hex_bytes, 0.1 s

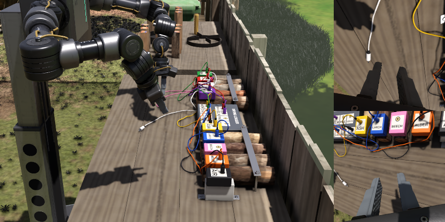R -15 556 1252, 35 85 40, 30 31 -90, 27. L -34 690 1713, -2 96 -28, 84 -14 -53, 27. Base. Camera 1701, 0 42 91, 100 0 0

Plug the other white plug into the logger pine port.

800800800800800800C237B17668A08477C8793C23800800800
